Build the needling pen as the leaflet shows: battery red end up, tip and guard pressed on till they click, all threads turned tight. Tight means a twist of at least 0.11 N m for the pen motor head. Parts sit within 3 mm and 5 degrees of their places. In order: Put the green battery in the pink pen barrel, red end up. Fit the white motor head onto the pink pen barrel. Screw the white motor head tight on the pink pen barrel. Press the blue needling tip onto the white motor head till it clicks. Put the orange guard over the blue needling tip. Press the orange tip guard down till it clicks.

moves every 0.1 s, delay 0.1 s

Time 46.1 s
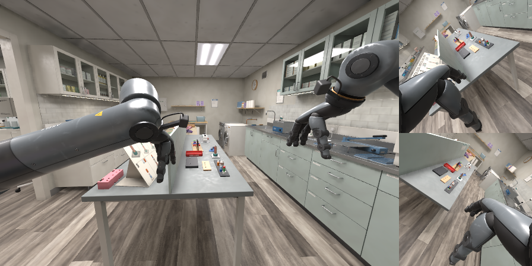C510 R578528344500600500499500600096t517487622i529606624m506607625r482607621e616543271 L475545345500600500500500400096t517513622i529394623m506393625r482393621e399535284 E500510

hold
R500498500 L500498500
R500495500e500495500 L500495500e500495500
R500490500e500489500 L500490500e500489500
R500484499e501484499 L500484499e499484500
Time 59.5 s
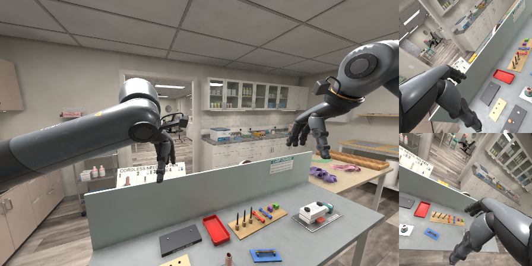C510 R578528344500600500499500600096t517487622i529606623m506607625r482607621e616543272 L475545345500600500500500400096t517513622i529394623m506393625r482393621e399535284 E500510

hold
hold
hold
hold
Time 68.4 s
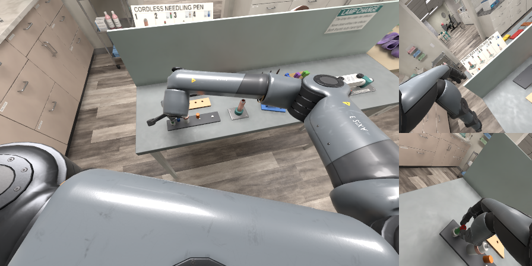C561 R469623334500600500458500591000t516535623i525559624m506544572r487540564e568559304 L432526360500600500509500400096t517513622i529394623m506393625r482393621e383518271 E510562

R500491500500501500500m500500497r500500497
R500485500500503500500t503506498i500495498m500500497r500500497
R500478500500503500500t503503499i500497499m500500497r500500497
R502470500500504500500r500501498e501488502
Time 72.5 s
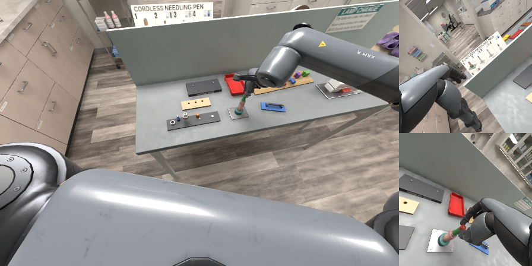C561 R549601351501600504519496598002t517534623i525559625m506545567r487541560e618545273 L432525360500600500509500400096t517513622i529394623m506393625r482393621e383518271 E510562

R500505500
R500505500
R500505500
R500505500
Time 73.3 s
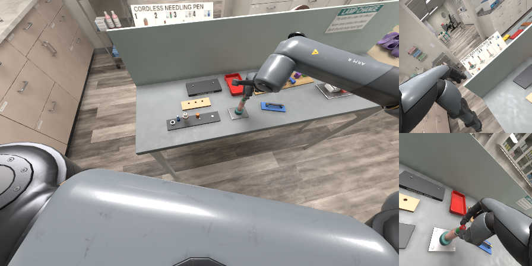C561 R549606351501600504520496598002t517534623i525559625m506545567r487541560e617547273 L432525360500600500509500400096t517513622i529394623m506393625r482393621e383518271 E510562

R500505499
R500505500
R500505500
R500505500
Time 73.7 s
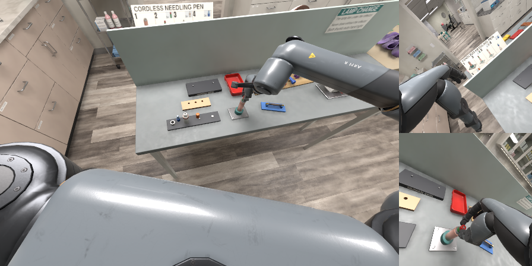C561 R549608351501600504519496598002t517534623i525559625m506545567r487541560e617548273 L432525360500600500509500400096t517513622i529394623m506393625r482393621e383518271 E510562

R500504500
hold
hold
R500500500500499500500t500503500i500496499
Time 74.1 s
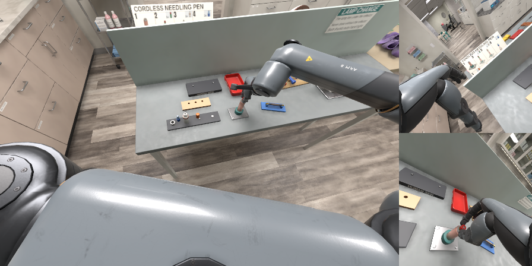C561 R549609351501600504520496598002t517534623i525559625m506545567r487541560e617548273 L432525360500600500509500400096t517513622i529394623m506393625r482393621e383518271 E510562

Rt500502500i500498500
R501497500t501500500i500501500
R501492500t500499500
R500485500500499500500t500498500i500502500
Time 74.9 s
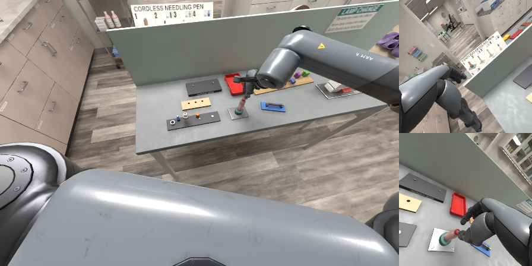C561 R548601350501600504515496599006t517531624i525563625m506545567r487541560e617544273 L432525360500600500509500400096t517513622i529394623m506393625r482393621e383518271 E510562

R458472492499492500500t500486500i501514500m500500506r500499505
R450480490499491500500m500500504r500500504
R447487490499490500500t500495500
R446495490499489500500m500500502
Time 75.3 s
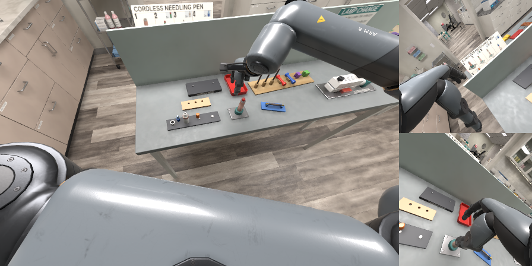C561 R528588346501600502501498600030t517515624i526579625m506544574r487540566e608541284 L432525360500600500509500400096t517513622i529394623m506393625r482393621e383518271 E510562

R446501490500489500500m500500501r500500501
R447508490500489500500
R448515491499489500500
R451522492499490500500
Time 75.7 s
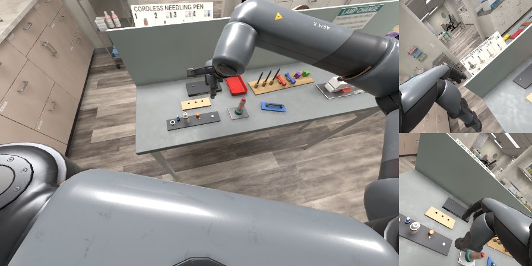C561 R508589342501600502486499599032t517513624i526579625m506544575r487540567e598542293 L432525360500600500509500400096t517513622i529394623m506393625r482393621e383518271 E510562

R456527492499490501500e471519515
R464530494500491501500
R473530496500493501500
R485527497500496501500
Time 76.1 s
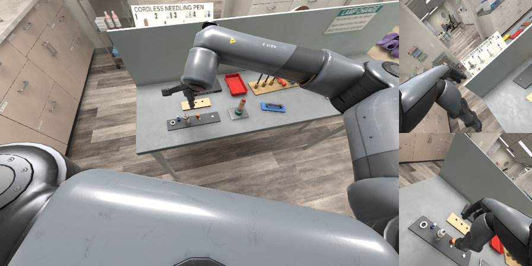C561 R487602339501600500471500596032t517513624i526579625m506544575r487540567e583551301 L432526360500600500509500400096t517513622i529394623m506393625r482393621e383518271 E510562

R494522498500498501500
R499516500500499500500
R501510500
R501505500
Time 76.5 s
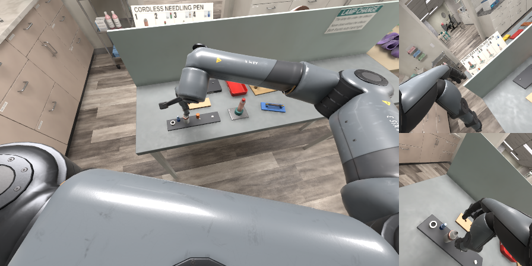C561 R484611338500600500468500595032t517513624i526579625m506544575r487540567e581554301 L432526360500600500509500400096t517513622i529394623m506393625r482393621e383518271 E510562

hold
hold
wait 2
R500504499t500505500i500495500
R500508497
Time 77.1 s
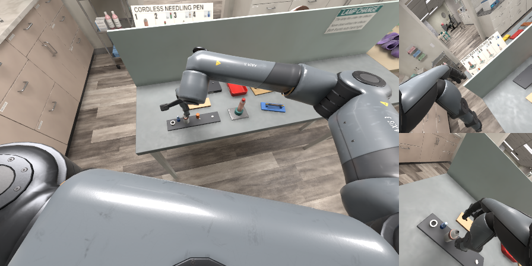C561 R484612338500600500468500595032t517513624i526579625m506544575r487540567e581555301 L432526360500600500509500400096t517513622i529394623m506393625r482393621e383518271 E510562

R500514497t500505500i500495500
R501517498i500497499
R501518499t500507499i499493499m500500498r500500498
R500515499t500501500i500499500m500499500r500499500
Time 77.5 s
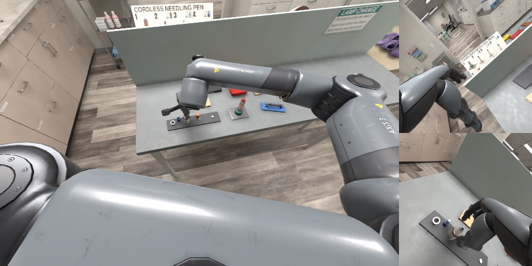C561 R485618337500600500468500595023t517519624i526573624m506544575r487540567e581558301 L432526360500600500509500400096t517513622i529394623m506393625r482393621e383518271 E510562

R500512500i500502501m500500501r500500501
R501509500t500501500i500500501m500500501r500500501
R500506500t500505500i500496500
R500504500i500494500
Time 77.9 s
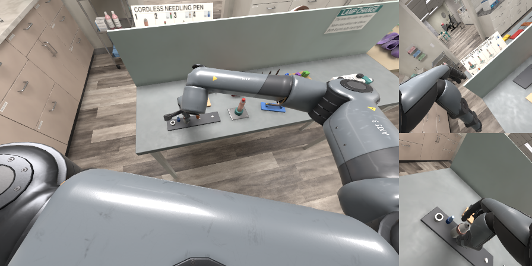C561 R485623337500600500468500595020t517521624i526572625m506544575r487540567e581560300 L432526360500600500509500400096t517513622i529394623m506393625r482393621e383518271 E510562

Rt500505500i500494500
Rt500504500i500495500
Rt500504500i500494500
Rt500501499i500497499
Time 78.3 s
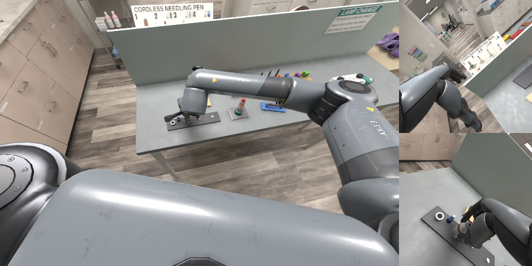C561 R485624337500600500468500595012t517526624i525566625m506544575r487540567e581560300 L432526360500600500509500400096t517513622i529394623m506393625r482393621e383518271 E510562

Rt501505499i500494498m500500498r500500498
Rt501509498i499491497m500500497r500500497
Rt501510498m500500497r500500497
Rt501511497i499491497m500500497r500500497
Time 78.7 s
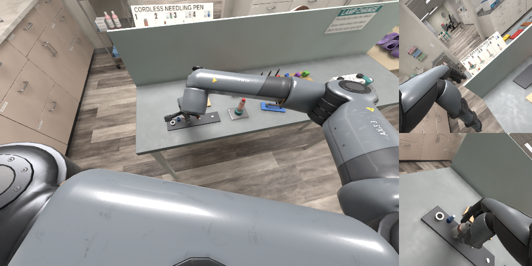C561 R485624337500600500468500595011t517526624i525564625m506544573r487540565e581560300 L432526360500600500509500400096t517513622i529394623m506393625r482393621e383518271 E510562

Ri499490497m500500497r500500497
R500496499m500500497r500500497
R500490499500501501500m500500497r500500497
R500483500500503501500t503510498i499489497m500500497r500500497
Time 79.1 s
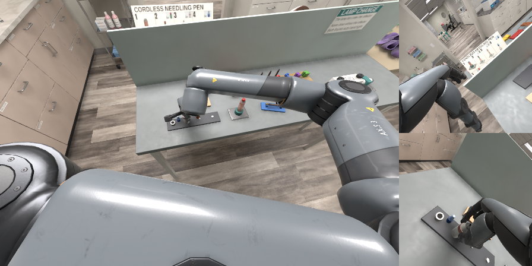C561 R485622337500600500468500595010t516528623i525564625m506544569r487540561e581559300 L432526360500600500509500400096t517513622i529394623m506393625r482393621e383518271 E510562

R501476500500504500500m500500497e499492502
R506468501500505500500m500500497r500501498e503488501
R513462503500506500500e509484499
R523459505500508500500e516481496
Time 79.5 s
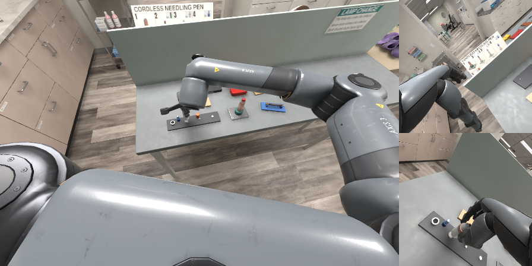C561 R486613337499600500473500596010t516527623i525564625m506544566r487541558e582555301 L432526360500600500509500400096t517513622i529394623m506393625r482393621e383518271 E510562

R533459506500510500500m500501498r500501499
R540462508500511500500
R544466510500511500500
R547472510500512500500
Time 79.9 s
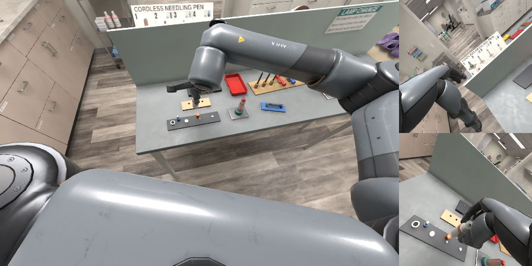C561 R501594341499600500489499599011t516527623i525564625m506545563r487542557e594545296 L432526360500600500509500400096t517513622i529394623m506393625r482393621e383518271 E510562

R550478510500512500500
R552485510499513500500
R554492510499513499500
R554498511500512499500
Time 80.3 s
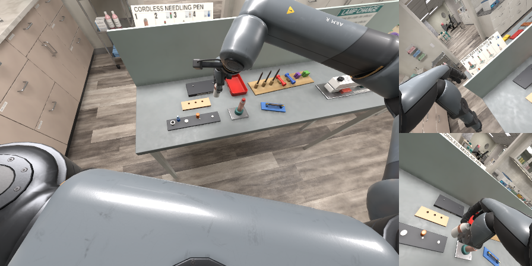C561 R523585345499600500508500600011t516527623i525564625m506545563r487542557e607541286 L432526360500600500509500400096t517513622i529394623m506393625r482393621e383518271 E510562

R553503510500512499500
R546510508500510500500
R536516507500508500500
R524520505500506499500
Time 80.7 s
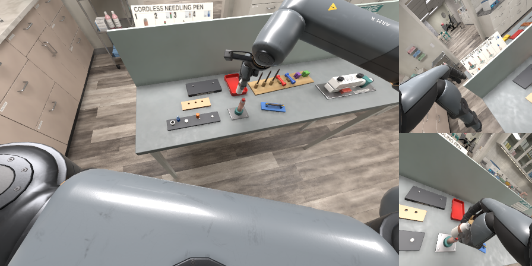C561 R542587349499600500522500598011t516527623i525564625m506545563r487542557e614540278 L432526360500600500509500400096t517513622i529394623m506393625r482393621e383518271 E510562

R514519503
R506515501500501500500
R501510500
R499505499
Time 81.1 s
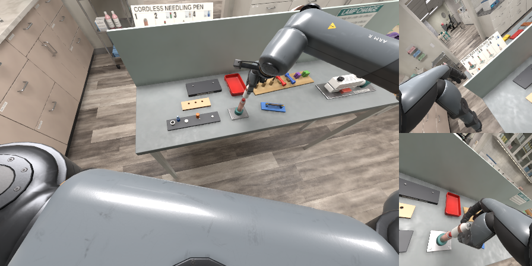C561 R550595351499600500528500596011t516527623i525564625m506545563r487542557e616543274 L432526360500600500509500400096t517513622i529394623m506393625r482393621e383518271 E510562

hold
R500500500
hold
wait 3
Re498483501
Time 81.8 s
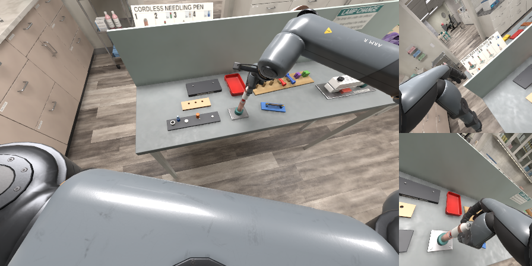C561 R549596351499600500528500596011t516527623i525564625m506545563r487542557e616543274 L432526360500600500509500400096t517513622i529394623m506393625r482393621e383518271 E510562

R499499500e496471502
Re495471502
Re495473501
Re493472501
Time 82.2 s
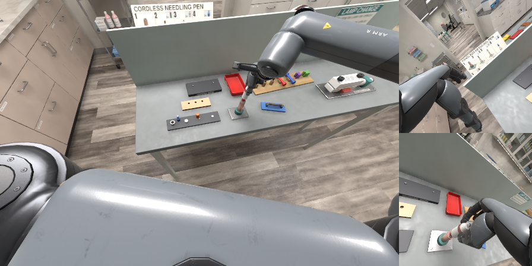C561 R549596351500600500528500596011t516527623i525564625m506545563r487542557e615531275 L432526360500600500509500400096t517513622i529394623m506393625r482393621e383518271 E510562

Re491471501
Re491472500
Re490474500
Re488474501
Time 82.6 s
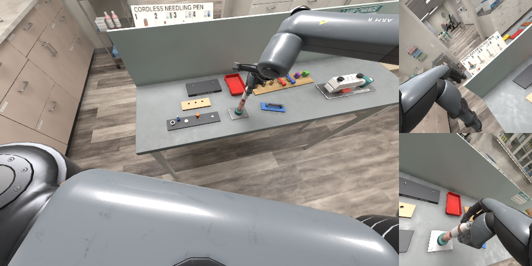C561 R549597351500600500528500596011t516527623i525564625m506545563r487542557e612522275 L432526360500600500509500400096t517513622i529394623m506393625r482393621e383518271 E510562

R500499500e490481501
hold
hold
Rt504511498r500501499
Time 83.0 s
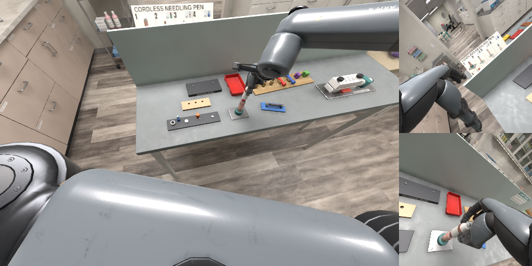C561 R549596351500600500528500596011t516527623i525564625m506545563r487542557e608514275 L432526360500600500509500400096t517513622i529394623m506393625r482393621e383518271 E510562

hold
hold
hold
hold
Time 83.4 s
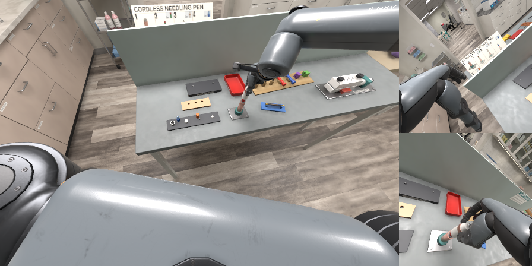C561 R549596351500600500528500596011t518527624i525564625m506545563r486543556e608514275 L432526360500600500509500400096t517513622i529394623m506393625r482393621e383518271 E510562

hold
hold
R500502501500500499500t501511497
R500504501t501513497i499487496
R500505501499500498500
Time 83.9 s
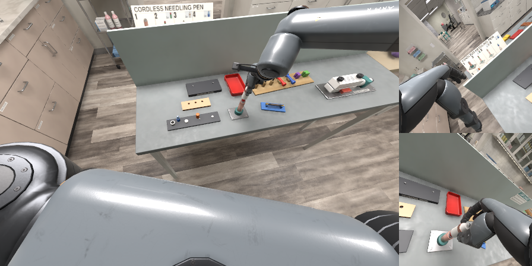C561 R549597351501600500528500596011t517527624i525564625m506545563r486543556e608515276 L432526360500600500509500400096t517513622i529394623m506393625r482393621e383518271 E510562

R500505501499500498500
R500507501
R500509500
R500508500
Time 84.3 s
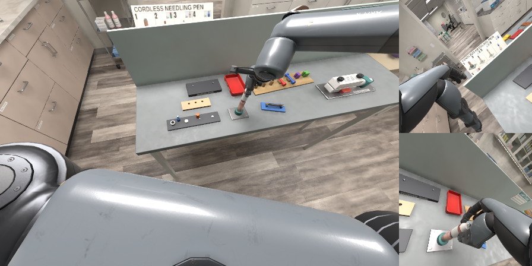C561 R549600351502600499528500596010t517527624i525564625m506545563r486543556e607516278 L432526360500600500509500400096t517513622i529394623m506393625r482393621e383518271 E510562

R500506500
R500504500
R500503499500501500500
R500503499500507500500
